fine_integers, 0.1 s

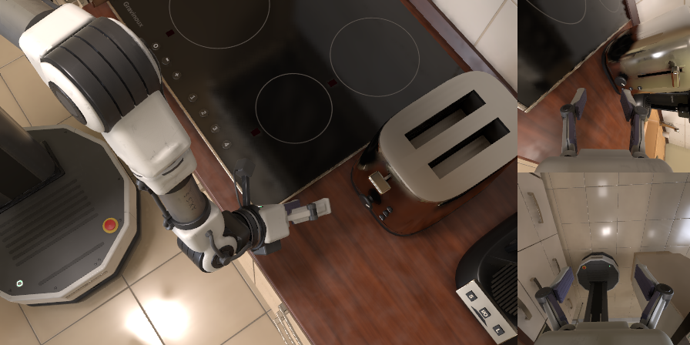R 661 -97 99, 0 0 -100, 0 -100 0, 96. L 587 519 78, 10 82 -57, 51 45 73, 57. Camera 737 317 993, -26 17 -95, 57 82 0
66082,-9674,9860,31391,-5,-17,9600,58705,51868,7832,-7640,-25333,-13659,5748

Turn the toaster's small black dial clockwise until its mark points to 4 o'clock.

66078,-9669,9861,31407,-5,-15,9600,59887,52944,7084,-8619,-23813,-15465,5761
